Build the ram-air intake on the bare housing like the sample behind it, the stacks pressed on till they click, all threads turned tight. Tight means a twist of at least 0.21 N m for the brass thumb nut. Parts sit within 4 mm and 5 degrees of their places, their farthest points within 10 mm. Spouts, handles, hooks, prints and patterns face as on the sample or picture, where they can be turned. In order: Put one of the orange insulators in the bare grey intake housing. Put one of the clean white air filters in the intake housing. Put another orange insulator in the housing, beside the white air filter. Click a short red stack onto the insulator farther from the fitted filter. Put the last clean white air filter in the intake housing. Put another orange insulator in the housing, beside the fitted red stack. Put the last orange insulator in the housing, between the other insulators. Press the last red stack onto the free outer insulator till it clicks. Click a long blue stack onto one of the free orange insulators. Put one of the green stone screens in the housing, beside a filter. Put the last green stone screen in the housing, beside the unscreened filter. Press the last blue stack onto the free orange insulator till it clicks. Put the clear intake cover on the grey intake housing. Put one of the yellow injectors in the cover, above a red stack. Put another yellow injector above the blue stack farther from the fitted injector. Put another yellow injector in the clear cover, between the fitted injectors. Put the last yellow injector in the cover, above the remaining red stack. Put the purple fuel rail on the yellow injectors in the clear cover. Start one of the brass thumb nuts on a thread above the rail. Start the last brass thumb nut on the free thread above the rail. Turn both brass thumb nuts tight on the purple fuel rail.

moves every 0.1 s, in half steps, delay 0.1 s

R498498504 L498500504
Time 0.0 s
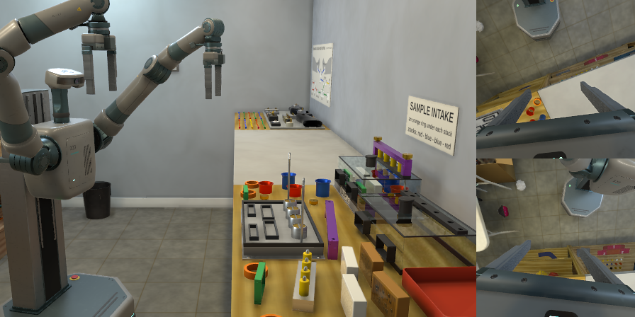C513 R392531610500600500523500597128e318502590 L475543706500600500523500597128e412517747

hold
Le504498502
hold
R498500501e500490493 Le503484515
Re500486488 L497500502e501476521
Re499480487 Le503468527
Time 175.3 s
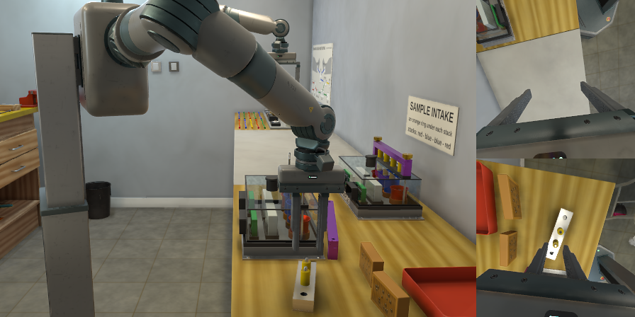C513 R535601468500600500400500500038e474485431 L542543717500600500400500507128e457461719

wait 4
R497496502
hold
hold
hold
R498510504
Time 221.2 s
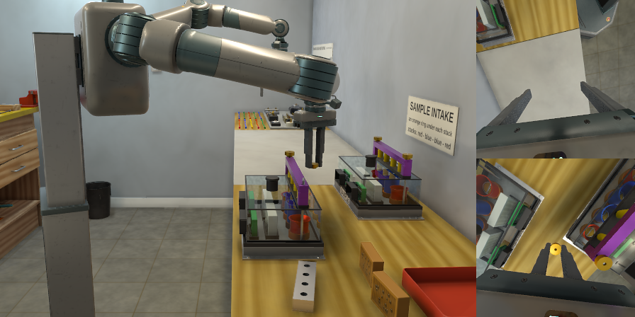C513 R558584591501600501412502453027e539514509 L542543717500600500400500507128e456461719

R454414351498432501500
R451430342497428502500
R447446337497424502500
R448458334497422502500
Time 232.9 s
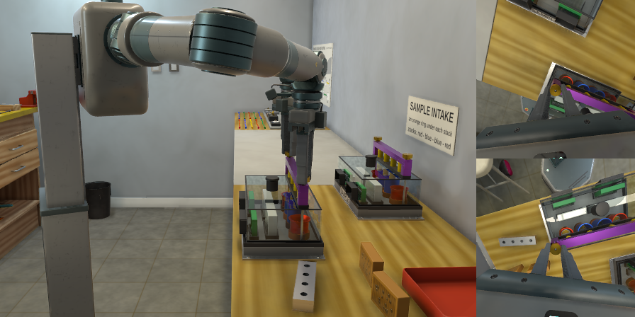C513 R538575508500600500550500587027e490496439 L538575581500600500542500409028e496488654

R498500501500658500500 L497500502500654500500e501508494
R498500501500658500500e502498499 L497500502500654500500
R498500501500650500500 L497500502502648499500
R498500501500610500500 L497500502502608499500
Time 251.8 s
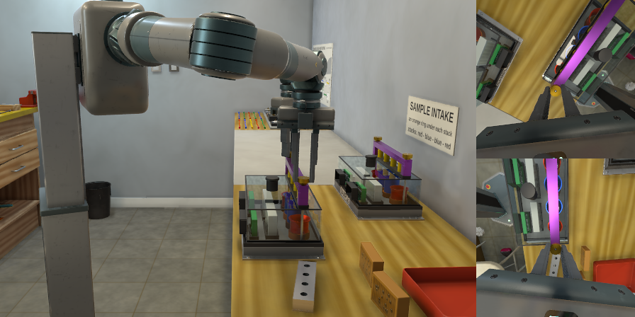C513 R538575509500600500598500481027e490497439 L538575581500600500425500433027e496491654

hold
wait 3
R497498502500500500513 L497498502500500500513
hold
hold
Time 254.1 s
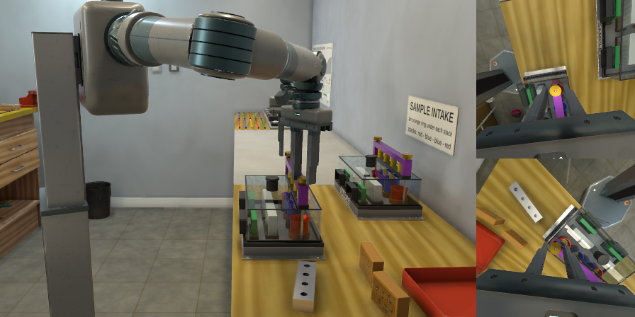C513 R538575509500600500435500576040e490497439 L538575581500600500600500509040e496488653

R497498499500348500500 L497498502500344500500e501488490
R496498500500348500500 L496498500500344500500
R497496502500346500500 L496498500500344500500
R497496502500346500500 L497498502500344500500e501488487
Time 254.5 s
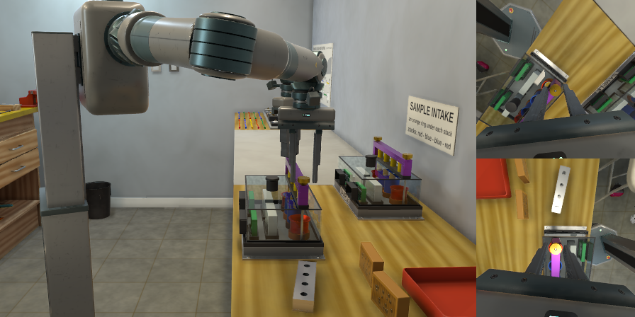C513 R538575509500600500400500503040e490497439 L538575581500600500559500581040e496485653

R497498502500346500500 L498498501500344500500
R498498501500346500500 L498498501500344500500
R498498501500346500500 L496498500500344500500e500484486
R497498499500346500500 L497498502500366500500
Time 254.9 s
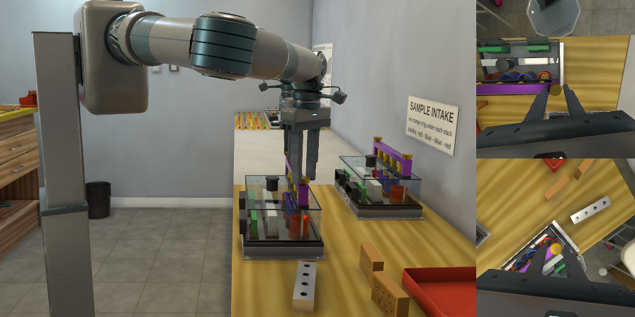C513 R538575509500600500440500420040e490497439 L538575581500600500467500594040e496482651

R496498500500346500500 L497496502500410500500
R496498500500346500500
R497498502500346500500
R497498502500368500500
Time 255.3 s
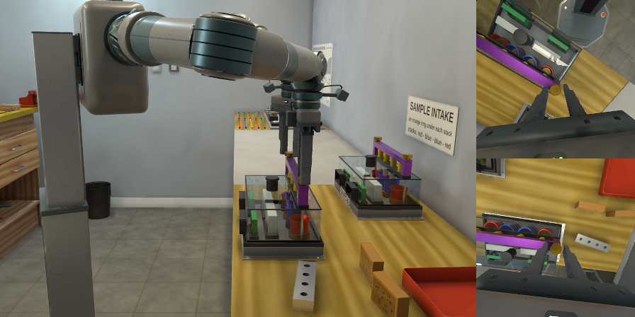C513 R538575509500600500509500400040e490497439 L538575582500600500434500575040e496480651

R498498501500412500500
hold
hold
hold
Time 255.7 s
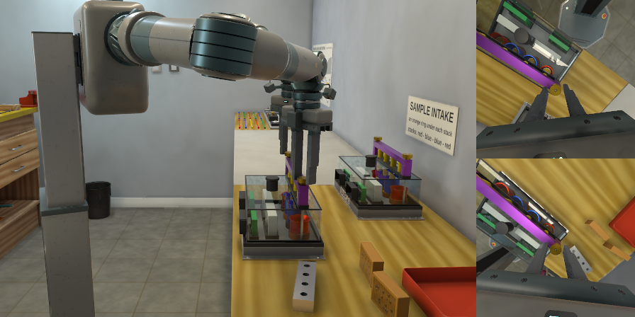C513 R538575509500600500554500416040e490497439 L538575582500600500433500574040e496480651

hold
hold
R496496500500500500460 L496500500499500498460
R496496500500508500500
R496496500501546497500
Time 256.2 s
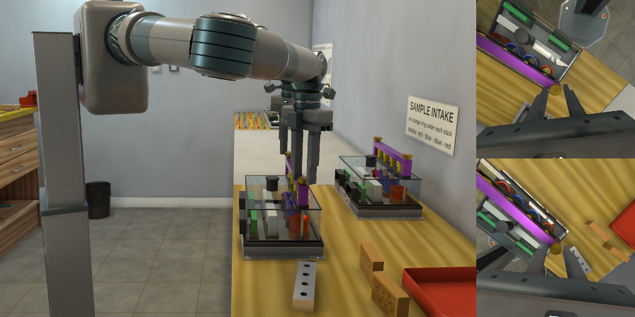C513 R538575509500600500555500417028e490497439 L538575582500600500433500574039e496480651

R496496500501592497500
R497496502502628499500
R497496502500644500500 L496498500500508500500
R497496502500650500500 L496498500500548500500
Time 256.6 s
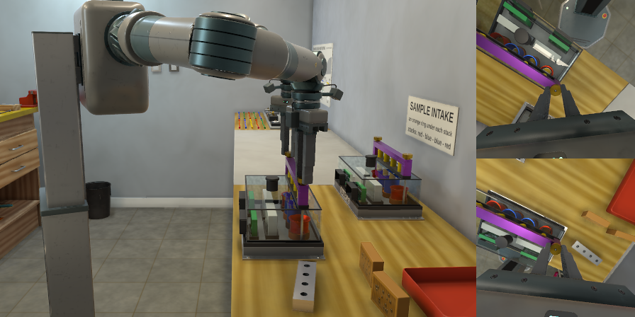C513 R538575509500600500520500402027e490497439 L538575582500600500433500574027e496480651

R497496502500648500500 L496498500500588500500e500514500
R497496502500622500500 L496498500500598500500
R497496502502592499500 L496498500500584500500
R497496502502568499500 L496498500500566500500
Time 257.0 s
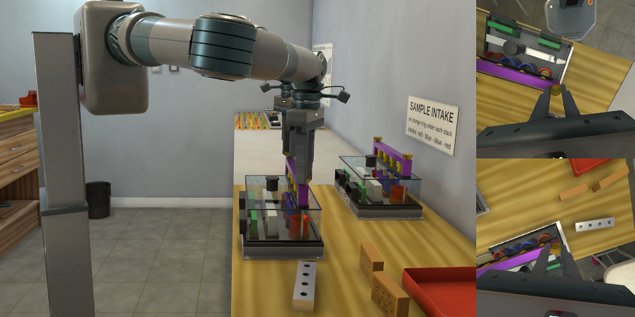C513 R538575508500600500445500417027e490498439 L538575581500600500463500593027e496482651

R497496502500558500500 L496498500500556500500
R497496502500554500500 L496498500500554500500
R497496502502552499500 L496498500500552500500e501508494
R497496502502550499500 L496498500500552500500
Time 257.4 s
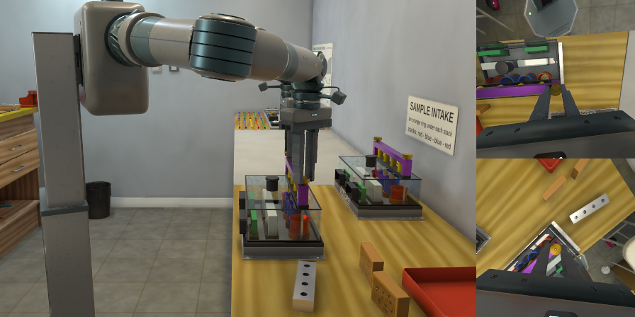C513 R538575508500600500419500441027e490498439 L538575581500600500497500600027e496483652

R497496502500550500500 L496498500500550500500
R497496502500550500500 L496498500500550500500
R497496502502550499500 L496498500500550500500
R497496502502550499500 L496498500500550500500
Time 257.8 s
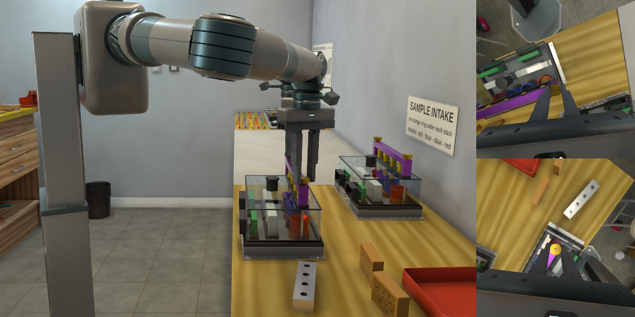C513 R538575508500600500406500466027e490498439 L538575581500600500525500597027e496484652

R497496502502554499500 L496498500500554500500e502506492
R497496502501578497500 L496498500500580500500
R497496502501604497500 L496498500500608500500
R497496502501604497500 L497498502500606500500e500514500
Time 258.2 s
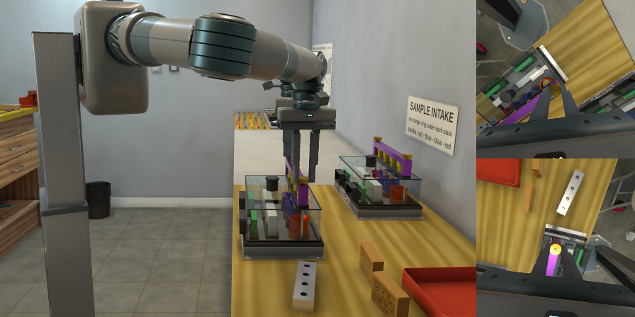C513 R538575508500600500400500497027e490497439 L538575581500600500554500584027e496485652

R497496502501588497500 L497498502500588500500
R497498502500476500500 L497498502500476500500
hold
hold
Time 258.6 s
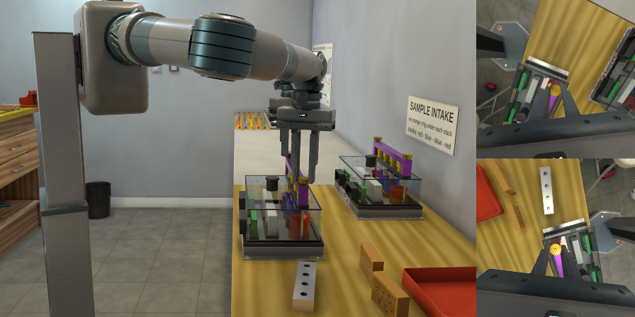C513 R538575508500600500408500540027e490498439 L538575581500600500585500553027e496486653

hold
hold
L496498500500540500500
L496498500500586500500e499506498
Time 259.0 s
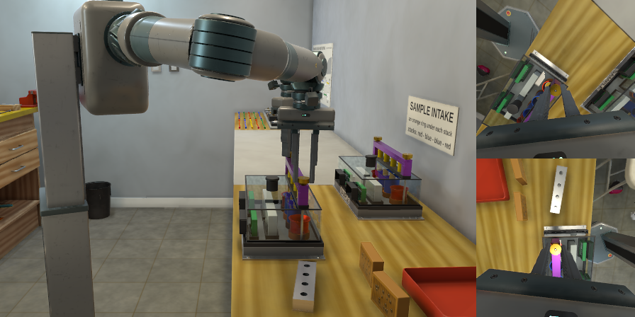C513 R538575508500600500402500517027e490498439 L538575581500600500571500571027e496486653

L496498500500624500500
L494498502500638500500
L495498503500642500500e500512500
L495498503500644500500
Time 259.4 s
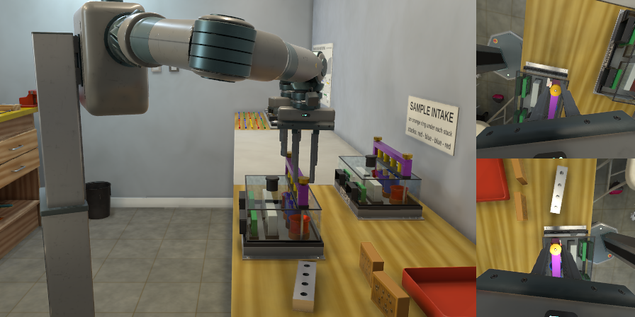C513 R538575508500600500401500517027e490498439 L538575581500600500597500524027e496488653

L495498503500644500500
L495498503500646500500e501508497
L495498503500646500500
L496498505500646500500
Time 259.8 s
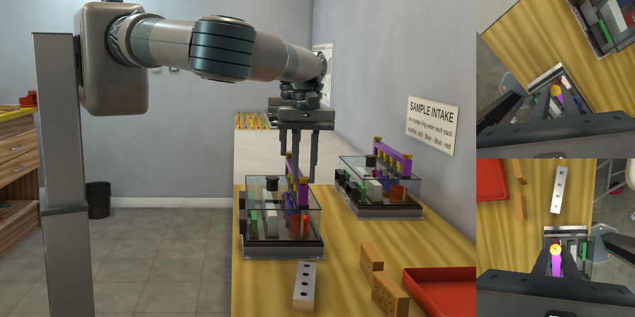C513 R538575508500600500401500517027e490498439 L538575581500600500585500447027e496489654

L496498505500644500500
L496498505500644500500e500510496
L498498504500644500500
L498498504500646500500
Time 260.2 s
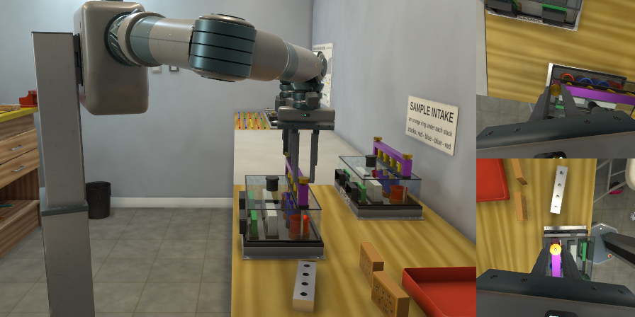C513 R538575508500600500401500517027e490498439 L538575581500600500522500402027e496491654

L498498504500646500500e501508494
L498498504500638500500
L498498504500600500500
L498498504500558500500
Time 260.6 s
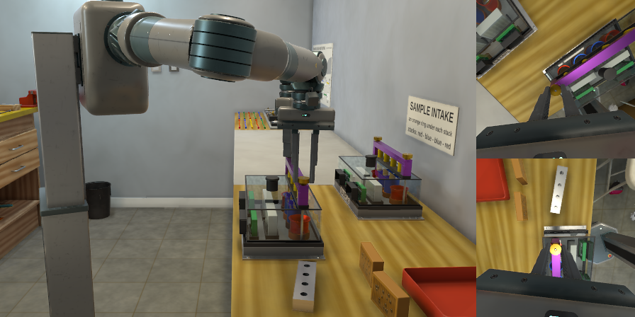C513 R538575508500600500401500517027e490498439 L538575582500600500446500416027e496491655

hold
hold
hold
hold
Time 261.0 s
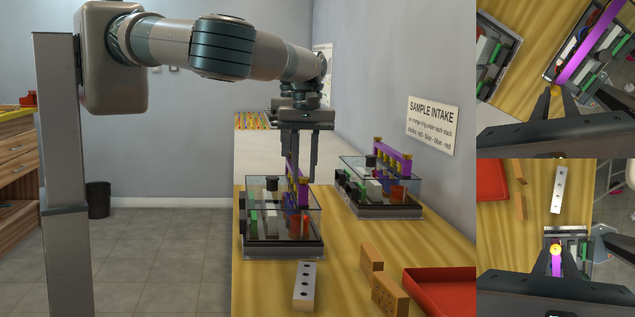C513 R538575508500600500401500517027e490498439 L538575582500600500426500432027e496492655

L498498504500500500513
hold
hold
hold
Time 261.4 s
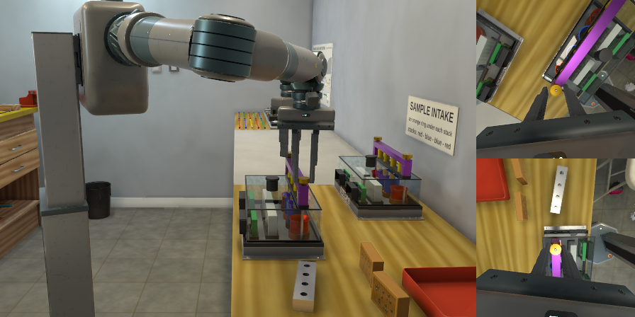C513 R538575508500600500401500517027e490498439 L538575582500600500426500433040e496492655

L497498499500492500500
L497498499500454500500
L497498499500408500500e502496489
L496498500500374500500
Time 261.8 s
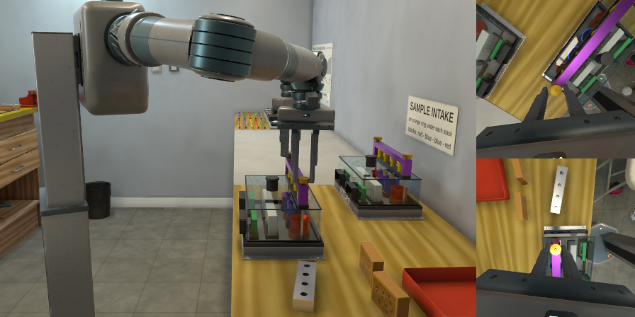C513 R538575508500600500401500517027e490498439 L538575582500600500435500424040e496492655

L496498500500358500500
L496498500500352500500e503496493
L497496502500350500500
L497496502502350499500e501492490
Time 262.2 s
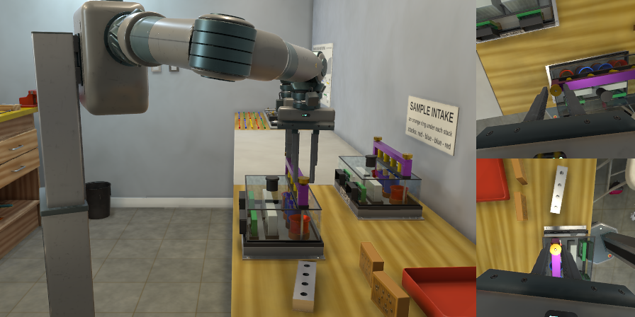C513 R538575508500600500401500517027e490498439 L538575582500600500506500400040e496491655

L496498500502350499500
L497498499500348500500e501492490
L497498499500348500500
L498498501500348500500e501490490
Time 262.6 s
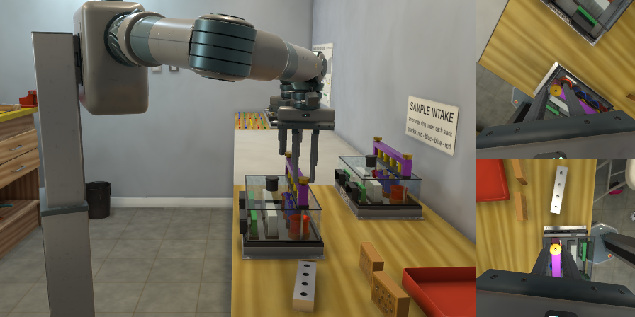C513 R538575508500600500401500517027e490498439 L538575581500600500578500437040e496490654

L497498502500350500500
L497496502500350500500e500490493
L497498502500348500500
L497498502500348500500e501488490
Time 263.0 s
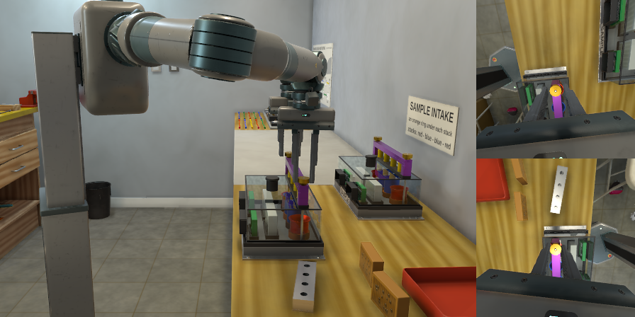C513 R538575508500600500401500517027e490498439 L538575582500600500599500515040e496488654

L497498502500348500500
L497496502500350500500
L496498500500350500500e499486491
L497498502500360500500
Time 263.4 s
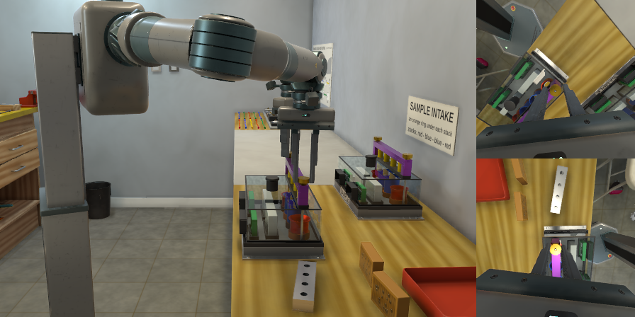C513 R538575508500600500401500517027e490498439 L538575582500600500556500583040e496486653

L497498502500400500500
L497498502500442500500
hold
hold
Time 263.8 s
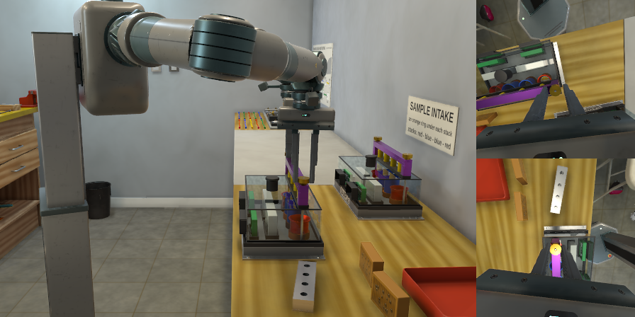C513 R538575508500600500401500517027e490498439 L538575582500600500506500600040e496484652

hold
hold
L498496501500502500460
L497496499
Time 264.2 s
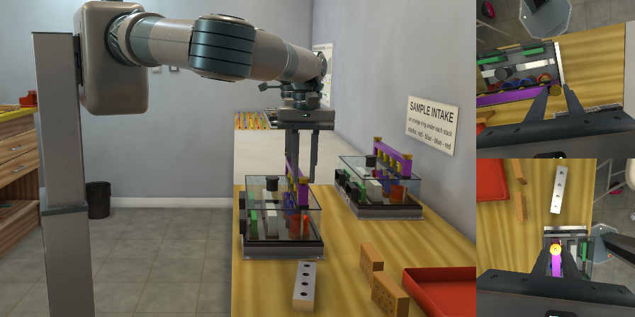C513 R538575508500600500401500517027e490498439 L538575582500600500504500600038e496484652

hold
hold
L498496501500510500500
L498496501500550500500
L498496501500594500500e501512497
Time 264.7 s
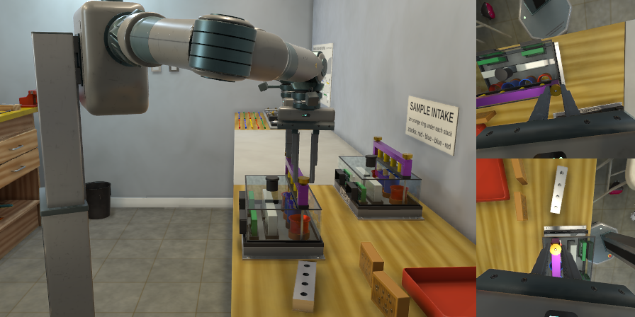C513 R538575508500600500401500517027e490498439 L538575581500600500505500600027e496484652

L498496501500628500500
L498496501500642500500
L498496501500648500500e501516497
L498496501500650500500
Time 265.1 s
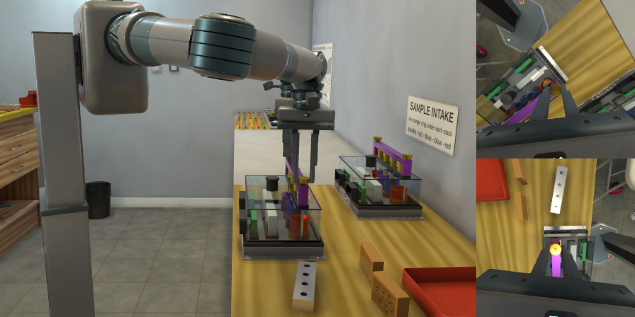C513 R538575508500600500401500517027e490497439 L538575581500600500560500580027e496486653

L498496501500650500500e499508498
L498496501500650500500
L498496501500652500500
L498496501500652500500e501514497
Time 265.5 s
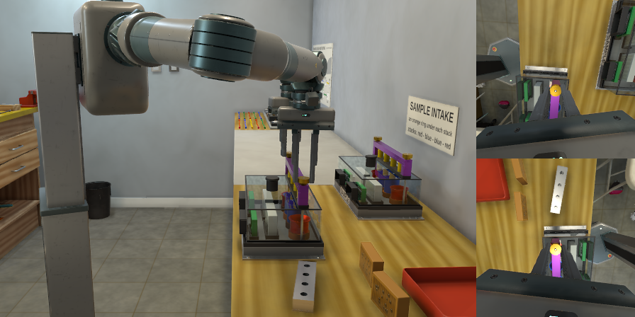C513 R538575508500600500401500517027e490498439 L538575581500600500599500511027e496488653

L498496501500652500500
L497496502500650500500e501508494
L497496502500650500500
L498496501500648500500
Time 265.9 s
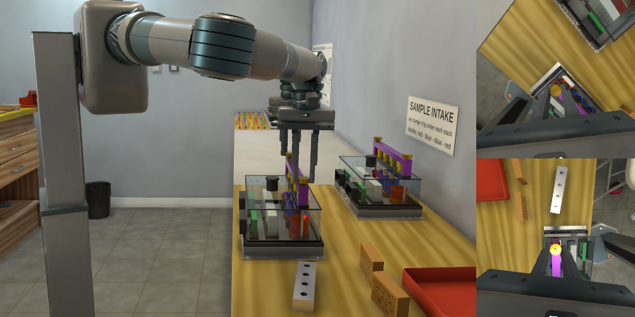C513 R538575508500600500401500517027e490497439 L538575581500600500575500434027e496490654

L498496501500642500500e502510496
L498496501500630500500
L498496501500612500500
L498496501500594500500e501502494
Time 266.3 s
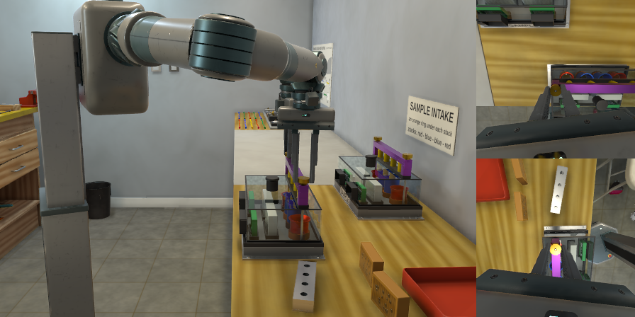C513 R538575508500600500401500517027e490498439 L538575581500600500506500400027e496491654

L497496502500576500500
L497496502500562500500
L497496502500548500500
L497496502500538500500
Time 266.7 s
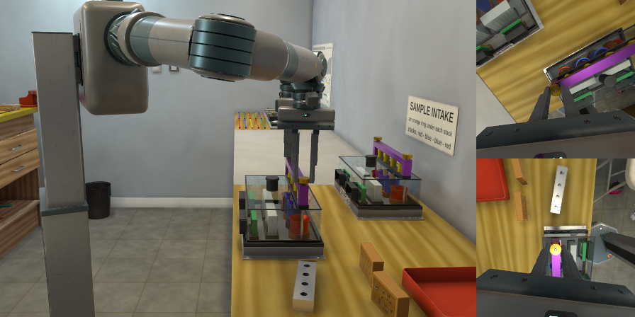C513 R538575508500600500401500517027e490498439 L538575581500600500462500407027e496491654

L497496502500528500500
hold
L497496502500514500500
hold
